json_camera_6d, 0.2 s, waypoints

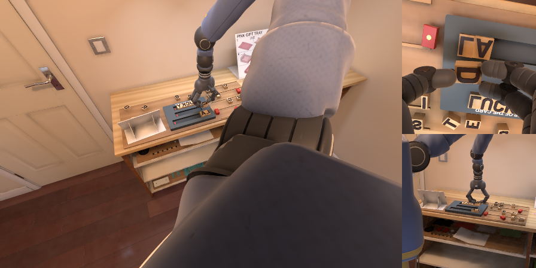R 19 -177 941, 0 61 79, -89 36 -27, 28, tips 0 -27 158, 15 24 160, -15 24 160. Base. Head -59 51. Camera 708, 0 -63 -78
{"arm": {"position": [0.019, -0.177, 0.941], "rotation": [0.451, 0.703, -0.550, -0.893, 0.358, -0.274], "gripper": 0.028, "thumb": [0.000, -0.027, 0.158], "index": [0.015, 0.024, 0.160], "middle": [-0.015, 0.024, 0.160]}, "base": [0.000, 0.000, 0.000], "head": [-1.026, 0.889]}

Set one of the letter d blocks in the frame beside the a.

{"arm": {"position": [0.008, -0.167, 0.933], "rotation": [0.763, 0.510, -0.396, -0.646, 0.601, -0.471], "gripper": 0.013, "thumb": [0.000, -0.025, 0.157], "index": [0.015, 0.022, 0.159], "middle": [-0.015, 0.021, 0.159]}, "base": [0.000, 0.000, 0.000], "head": [-1.024, 0.889]}
